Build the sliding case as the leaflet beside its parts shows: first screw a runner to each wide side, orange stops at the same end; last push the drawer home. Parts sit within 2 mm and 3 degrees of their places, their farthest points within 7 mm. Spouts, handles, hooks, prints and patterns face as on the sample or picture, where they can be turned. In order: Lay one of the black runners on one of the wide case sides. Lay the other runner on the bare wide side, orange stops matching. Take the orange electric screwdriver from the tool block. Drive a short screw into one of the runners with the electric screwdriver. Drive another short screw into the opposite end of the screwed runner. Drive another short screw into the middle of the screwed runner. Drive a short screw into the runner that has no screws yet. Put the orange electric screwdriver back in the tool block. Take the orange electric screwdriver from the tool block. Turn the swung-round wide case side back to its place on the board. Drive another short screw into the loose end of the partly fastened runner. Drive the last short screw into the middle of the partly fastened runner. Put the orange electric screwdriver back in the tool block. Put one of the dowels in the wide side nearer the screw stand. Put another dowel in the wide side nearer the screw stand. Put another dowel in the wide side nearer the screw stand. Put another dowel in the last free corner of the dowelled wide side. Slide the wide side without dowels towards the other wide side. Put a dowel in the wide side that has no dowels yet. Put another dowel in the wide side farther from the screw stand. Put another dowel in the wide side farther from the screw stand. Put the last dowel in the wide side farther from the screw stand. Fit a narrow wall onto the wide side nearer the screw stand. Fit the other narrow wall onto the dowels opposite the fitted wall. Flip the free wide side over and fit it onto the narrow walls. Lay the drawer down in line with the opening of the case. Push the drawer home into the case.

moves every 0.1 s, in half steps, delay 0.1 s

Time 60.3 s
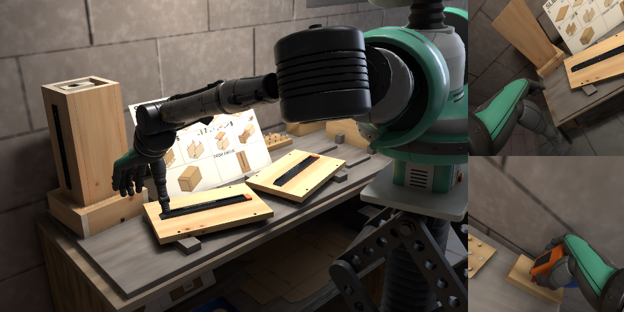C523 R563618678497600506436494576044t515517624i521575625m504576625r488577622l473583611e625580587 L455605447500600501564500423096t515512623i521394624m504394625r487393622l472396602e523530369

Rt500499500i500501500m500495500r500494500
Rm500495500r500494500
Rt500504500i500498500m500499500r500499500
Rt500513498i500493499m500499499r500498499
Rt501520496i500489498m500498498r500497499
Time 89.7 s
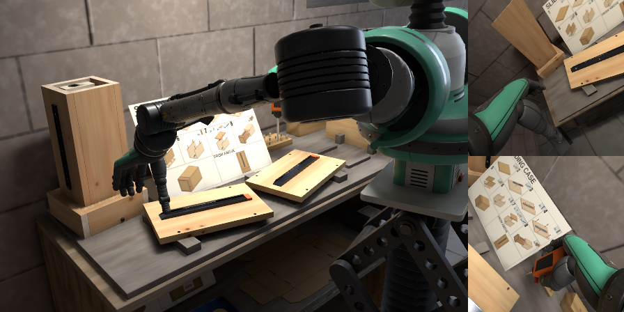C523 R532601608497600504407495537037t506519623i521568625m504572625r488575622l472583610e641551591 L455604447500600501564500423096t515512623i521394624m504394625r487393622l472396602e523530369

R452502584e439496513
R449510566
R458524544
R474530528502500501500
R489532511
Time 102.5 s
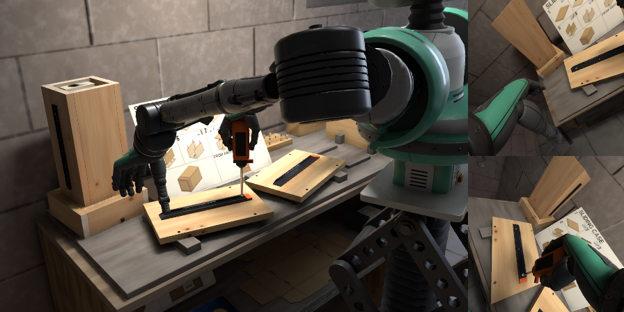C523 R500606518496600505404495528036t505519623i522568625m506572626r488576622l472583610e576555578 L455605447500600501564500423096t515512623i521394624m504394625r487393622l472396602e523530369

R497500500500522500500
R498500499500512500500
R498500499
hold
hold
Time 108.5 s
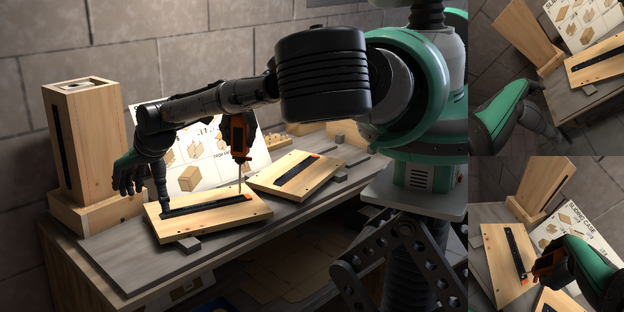C523 R499603517495600502411494546036t507519624i522568625m504572625r487575622l472582610e574557575 L455604447500600501564500423096t515512623i521394624m504394625r487393622l472396602e523530369

Ri499488497
R502496504i499489497
R507488518i499490497
R513482535e527486524
R519486563501498498500e551486539
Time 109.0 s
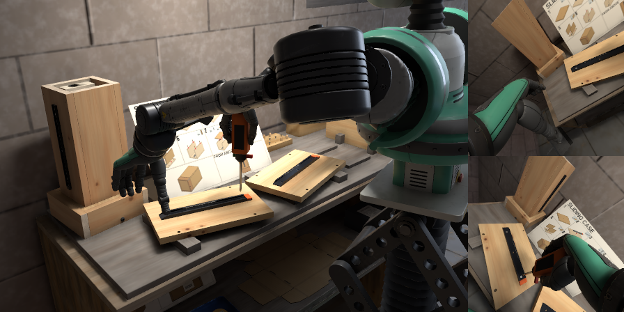C523 R500602520495600501411495546036t504518623i521567625m504571626r488575622l472582610e575556577 L455605447500600501564500423096t515512623i521394624m504394625r487393622l472396602e523530369

R527494586501496498500e572490548
R531498600501496498500e584496548
R534500603e591494545
R532498603503496500500
R532498603
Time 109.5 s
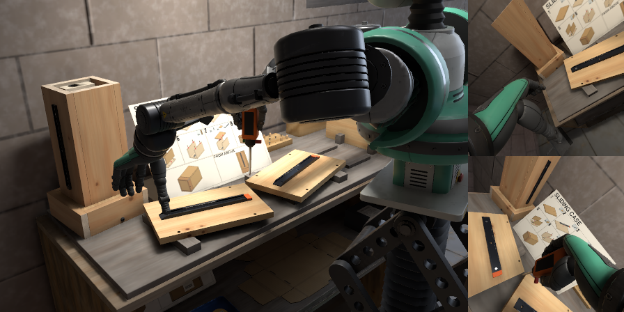C523 R507601543495600502410495543036t504518623i521567625m504571626r488575622l472582610e593554588 L455605448500600501564500423096t515512623i521394624m504394625r487393622l472396602e523530369

R532496603501498498500
R532498603501498498500
R532498603503496500500e581492510
R532498603503496500500e579490506
R532498603e570490501
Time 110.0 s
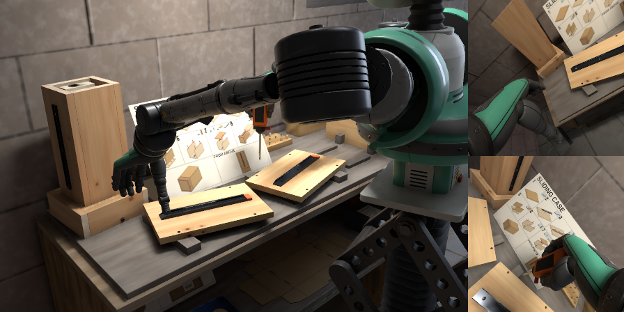C523 R516601570496600504408495540036t504518623i521567625m504571626r488575622l472582610e617553593 L455605448500600501564500423096t515512623i521394624m504394625r487393622l472396602e523530369

R532500603501498498500
R533500601503496500500
R532496603503496500500
R529498603
R523498604501498498500
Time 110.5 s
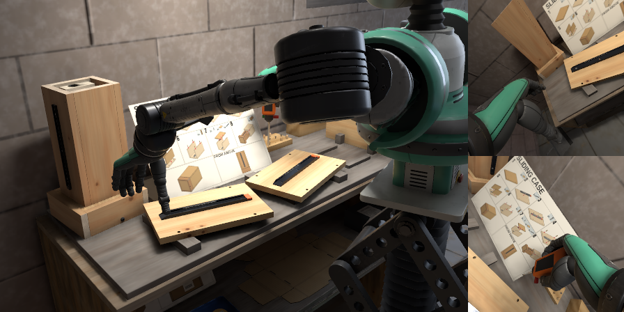C523 R524601598497600505407495537036t504518623i521567625m504571626r488575622l472582610e633552593 L455604448500600501564500423096t515512623i521394624m504394625r487393622l472396602e523530369

R515498605503496500500i500491498m501493498
R510498604
R504502596503498500500
R499508583
R499522560e476500504
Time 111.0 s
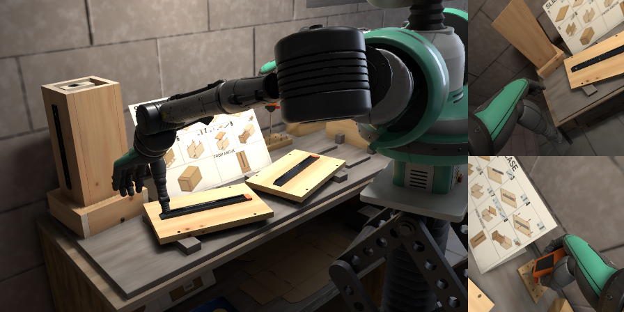C523 R527602624497600506406495535036t504518623i522567625m505571626r488575622l472582610e634553593 L455604448500600501564500423096t515512623i521394624m504394625r487393622l472396602e523530369

R499532537
R499532517
R500528503
R501516498
hold
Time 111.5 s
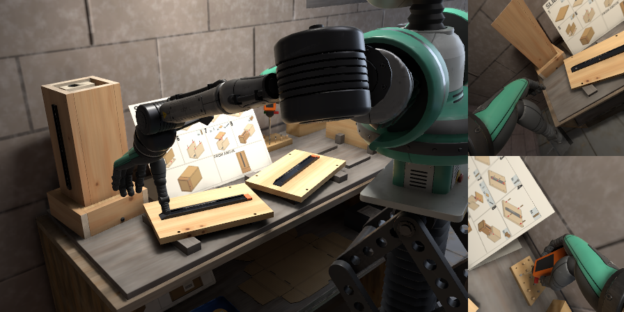C523 R527610631498600506406496535036t504518623i522567625m505571626r488575622l472582610e631554593 L455605448500600501564500423096t515512623i521394624m504394625r487393622l472396602e523530369

hold
R500498500501498498500
R498502499
R500506497501498498500
hold
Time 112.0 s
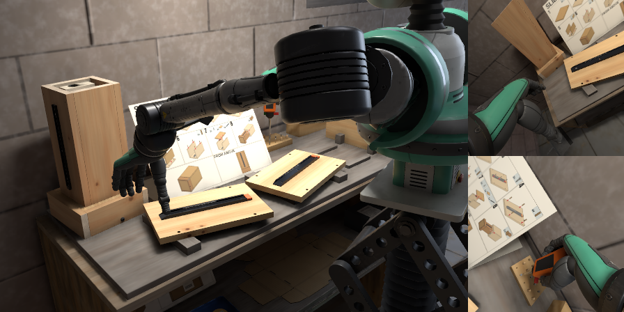C523 R527610631498600507406496534036t504518623i522567625m505571626r488575622l472582610e630554593 L455605448500600501564500423096t515512623i521394624m504394625r487393622l472396602e523530369

hold
hold
R498498499
R498500499
hold
R500500500
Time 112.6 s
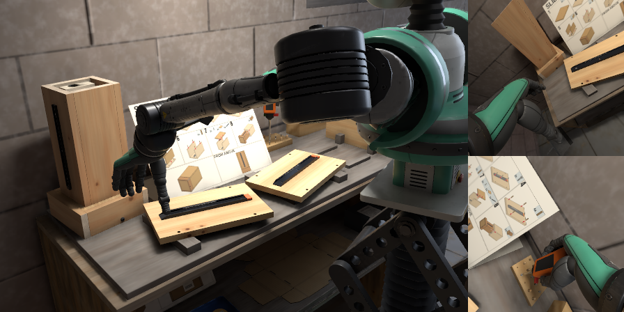C523 R527611631499600507406496534036t504518623i522567625m505571626r488575622l472582610e630555593 L455605448500600501564500423096t515512623i521394624m504394625r487393622l472396602e523530369

hold
hold
hold
R501500498
hold
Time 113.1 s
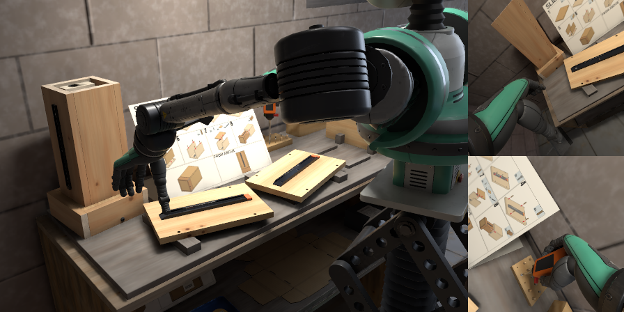C523 R527612631498600507406496534036t504518623i522567625m505571626r488575622l472582610e630555593 L455605448500600501564500423096t515512623i521394624m504394625r487393622l472396602e523530369

hold
hold
hold
R500498500
R500500500
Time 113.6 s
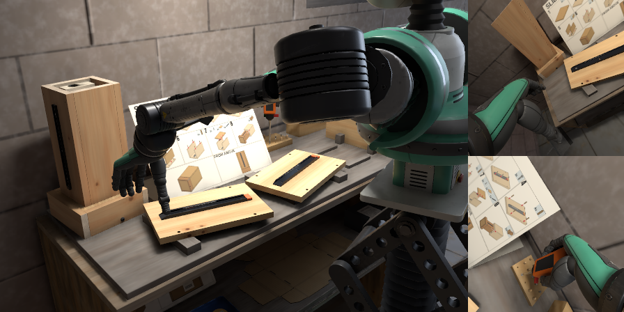C523 R527612631499600507406496534036t504518623i522567625m505571626r488575622l472582610e630555593 L455605448500600501564500423096t515512623i521394624m504394625r487393622l472396602e523530369

hold
hold
R501496498
R500490497
R500480500
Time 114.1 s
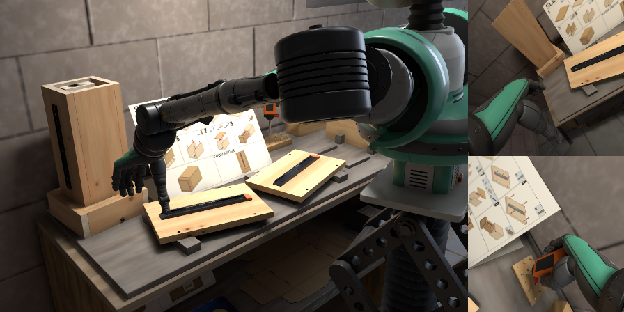C523 R527612631499600507406496534036t504518623i522567625m505571626r488575622l472582610e630555593 L455605447500600501564500423096t515512623i521394624m504394625r487393622l472396602e523530369

R500472500
R500468500
R501468498
R500478500
R500490500
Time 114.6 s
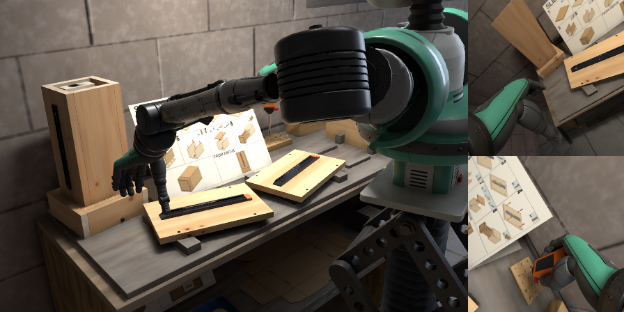C523 R527605631498600507406496534036t504518623i522567625m505571626r488575622l472582610e630554593 L455605448500600501564500423096t515512623i521394624m504394625r487393622l472396602e523530369

hold
hold
R503484487
R505474468500498500500
R505474438500494500500
R507486412500492500500
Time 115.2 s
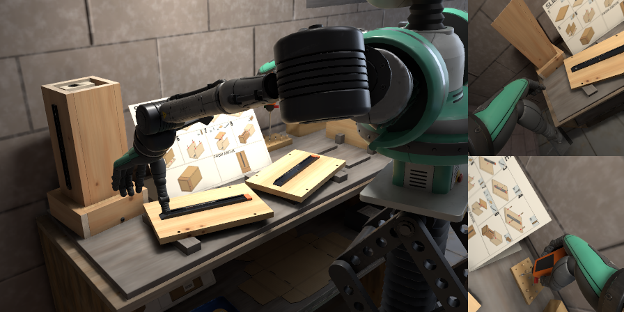C523 R527603628498600507406496533036t504518623i522567625m505571626r488575622l472582610e632553593 L455605448500600501564500423096t515512623i521394624m504394625r487393622l472396602e523530369

R505492395500492500500
R501496392500492500500
R489498390500490500500e500494500
R478500392498488499500e482494504
R464498396498488499500
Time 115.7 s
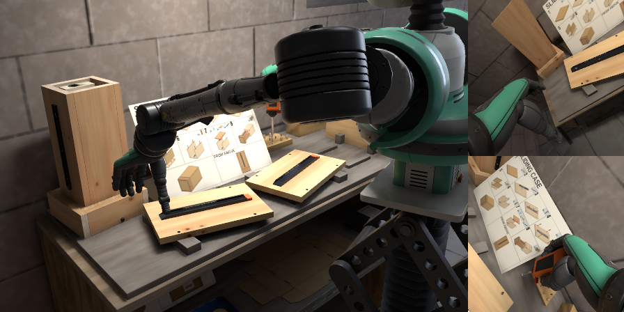C523 R528601605497600508404495527036t504518623i522567625m505571626r488575622l472582610e637552592 L455605447500600501564500423096t515512623i521394624m504394625r487393622l472396602e523530369

R456500400498488499500
R450498401500486500500
R450498401500486500500
R449496402499486502500e429500500
R448496404499486502500e424496497
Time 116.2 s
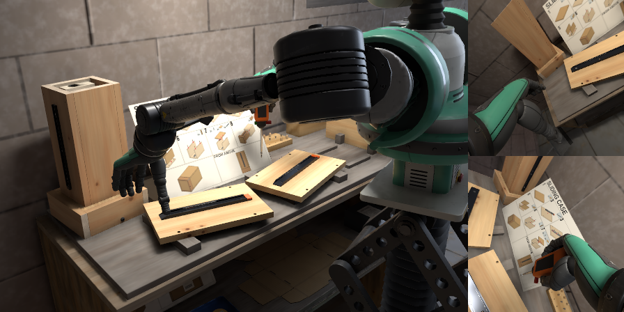C523 R516601576497600507401496515036t504518623i522567625m505571626r488575622l472582610e623553594 L455605448500600501564500423096t515512623i521394624m504394625r487393622l472396602e523530369

R448496404500486500500e416500491
R449498402500486500500e419502487
R449498402499488502500e416502481
R448498404500488500500e416502475
R448496404502486501500e413502468
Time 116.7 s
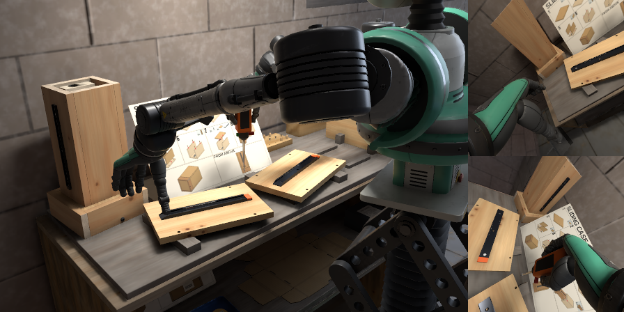C523 R502601550496600506400496503036t504518623i522567625m505571626r488575622l472582610e602553591 L455605448500600501564500423096t515512623i521394624m504394625r487393622l472396602e523530369

R449496402500486503500e417500463
R451500404499488502500e419502457
R450496405499488502500e423500453
R455496412500488500500e430500450
R458498420500488500500e438504449
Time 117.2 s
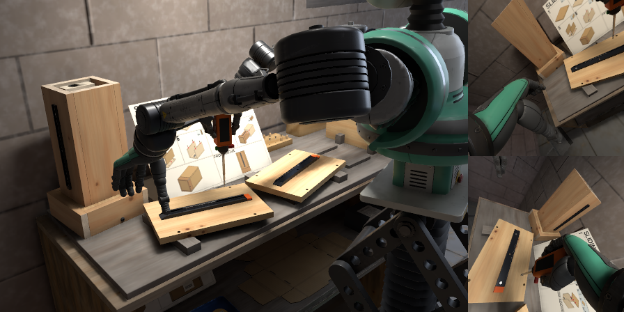C523 R488601525495600505401496491036t504518623i522567625m505571626r488575622l472582610e580553581 L455604448500600501564500423096t515512623i521394624m504394625r487393622l472396602e523530369

R464498432500490503500e452502458
R472502445500492503500e461500462
R483508464
R489508479499498502500
R496508492
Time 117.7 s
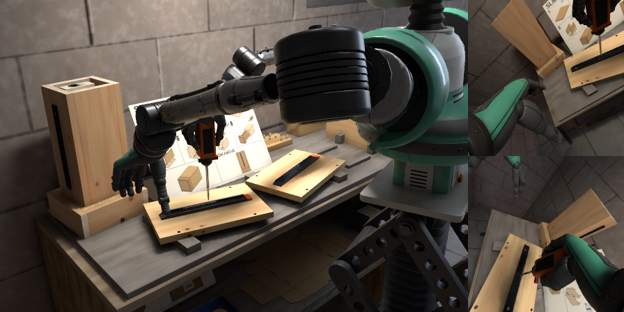C523 R479601509495600505402496483036t504518623i522567625m505571626r488575622l472582610e568554570 L455605447500600501564500423096t515512623i521394624m504394625r487393622l472396602e523530369

R500502497
hold
hold
R498504499503506500500
R497510500503514500500
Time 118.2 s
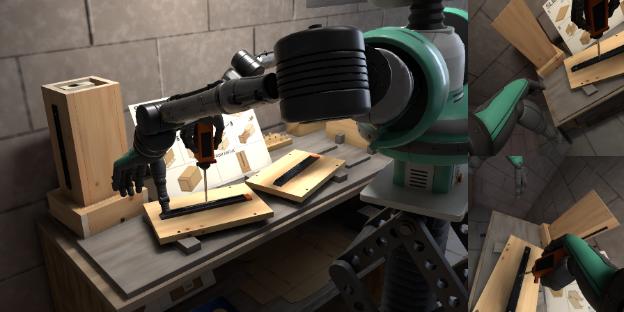C523 R478603508494600505402495483036t504518623i522567625m505571626r488575622l472582610e567555569 L455605447500600501564500423096t515512623i521394624m504394625r487393622l472396602e523530369

R498510499502516501500
R500508500500514500500
R500506500500510500500
R500504500501506498500
R500502500501504498500
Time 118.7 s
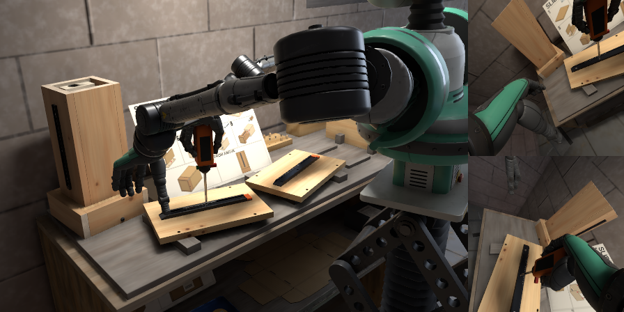C523 R478606507495600506400495494036t504518623i522567625m505571626r488575622l472582610e565556567 L455605447500600501564500423096t515512623i521394624m504394625r487393622l472396602e523530369

hold
hold
hold
R502500501499506502500
R500500503499514502500
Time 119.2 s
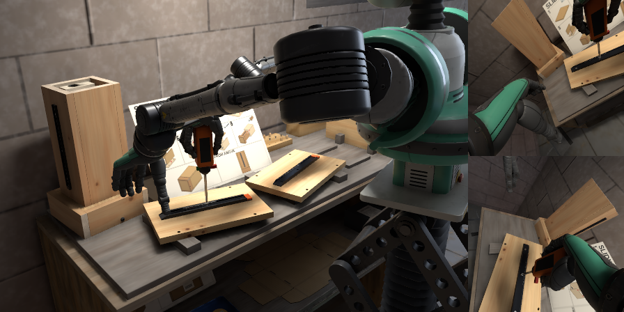C523 R478606507496600507400496496036t504518623i522567625m505571626r488575622l472582610e565556566 L455605447500600501564500423096t515512623i521394624m504394625r487393622l472396602e523530369

R499500502499524502500
R497500500500530500500
R496500499500534500500
R494500501500538500500e479496471
R497500500502536501500
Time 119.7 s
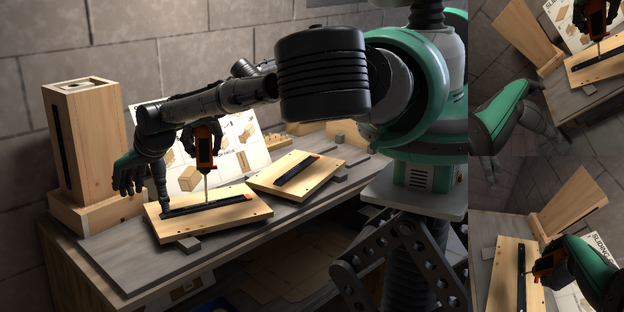C523 R477607508496600506402495518036t504518623i522567625m505571626r488575622l472582610e562557563 L455605447500600501564500423096t515512623i521394624m504394625r487393622l472396602e523530369

R497498500502534501500
R499498502500528500500
R499500502500522500500
hold
R503500500
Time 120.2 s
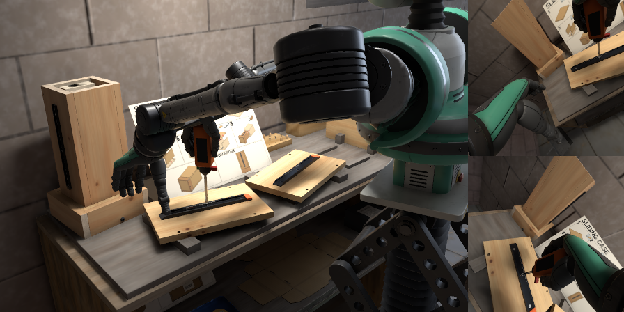C523 R477606508497600507410494544036t503518623i522567625m505571626r488575622l472582610e559556557 L455605447500600501564500423096t515512623i521394624m504394625r487393622l472396602e523530369

hold
hold
hold
R500502500t500532491i499486496m500490497r501496499
R500508500t501541486i499482494m500488496r501495499l500499500
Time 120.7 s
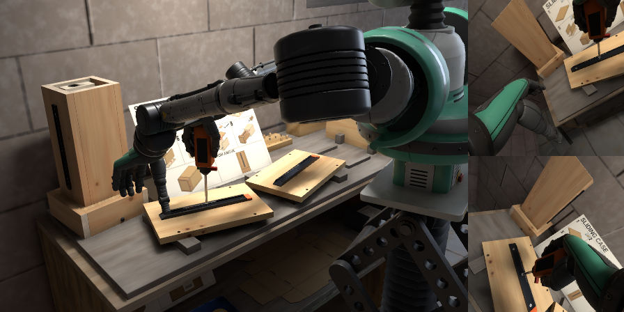C523 R477607508497600508411494545036t503518623i522567625m505571626r488575622l472582610e558556557 L455605447500600501564500423096t515512623i521394624m504394625r487393622l472396602e523530369

R502516501i499482494
R502522501t505542486i499482494m499487496
R502526501t508542486i499484495
R500528503500502497500t522544486r499495499
R500528503i498486495
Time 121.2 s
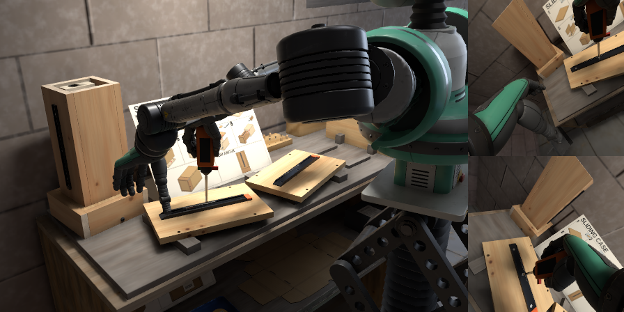C523 R477607508496600508411493545032t495518622i522561624m505569625r489576621l472582610e558557557 L455604447500600501564500423096t515512623i521394624m504394625r487393622l472396602e523530369

hold
R499530502
hold
R500528503
R500528503497500500500
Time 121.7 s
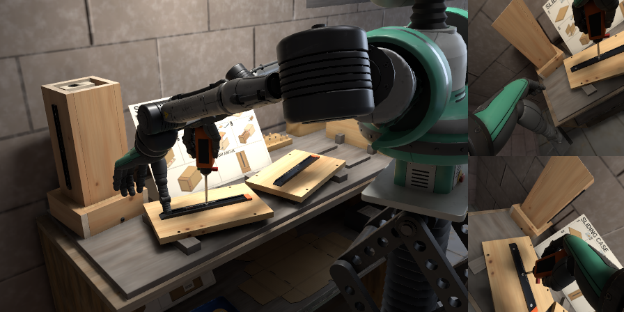C523 R477607508497600508411494545034t500518623i521564624m505570625r488575621l472582610e558557556 L455604447500600501564500423096t515512623i521394624m504394625r487393622l472396602e523530369

hold
R500528503496500499500
hold
R500526503494502501500
R500528503
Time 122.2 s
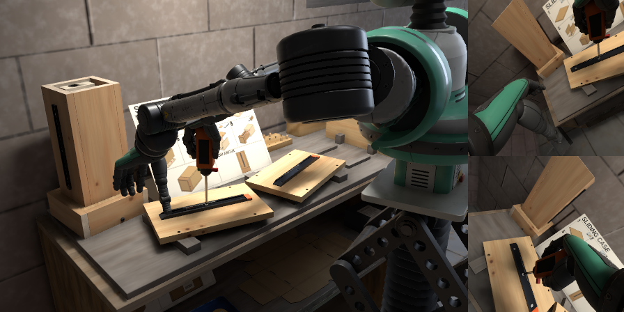C523 R477608508497600507411494545034t500518623i521564624m505570625r488575621l472582610e559558557 L455604447500600501564500423096t515512623i521394624m504394625r487393622l472396602e523530369

R500528503494502501500
hold
R499526502494500501500
R499528502
R499528502494502501500
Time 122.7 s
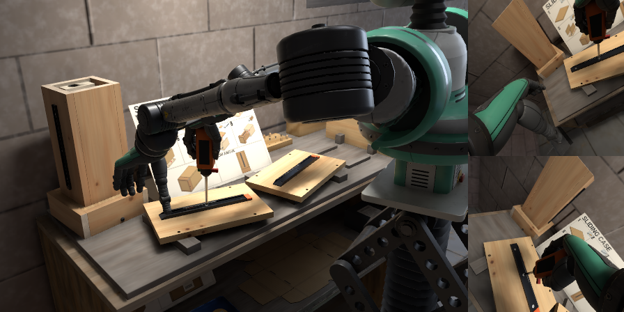C523 R477608508495600505411494545034t499518623i521564624m505570625r488575621l472582610e559558558 L455604447500600501564500423096t515512623i521394624m504394625r487393622l472396602e523530369

R499526502494502501500
R499526502494502501500
R499528502494502501500
R500528500494502501500
R500528500494502501500
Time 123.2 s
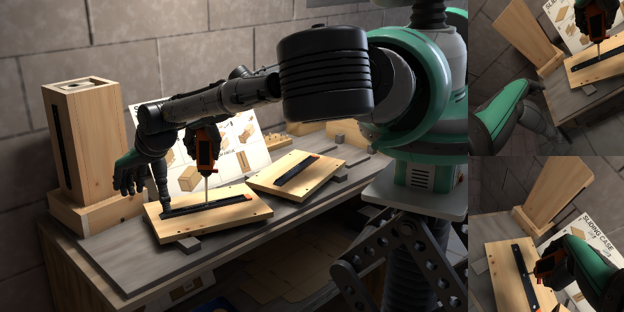C523 R477609508495600503411494545034t499518623i521564624m505570625r488575621l472582610e560559559 L455604447500600501564500423096t515512623i521394624m504394625r487393622l472396602e523530369

hold
hold
R499528502
hold
hold
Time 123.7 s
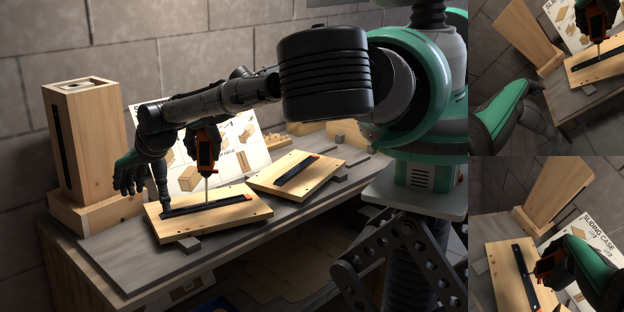C523 R477609508494600502411494545034t498518622i521564624m505570625r488576621l472582610e560559559 L455604447500600501564500423096t515512623i521394624m504394625r487393622l472396602e523530369

hold
hold
hold
hold
R498526499
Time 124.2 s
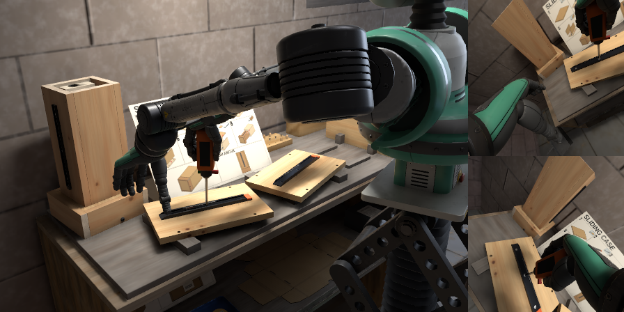C523 R477610508494600502411494544033t497518622i521563624m505570625r488576621l472582610e560560559 L455604447500600501564500423096t515512623i521394624m504394625r487393622l472396602e523530369

R498528499
hold
R499528502
hold
hold
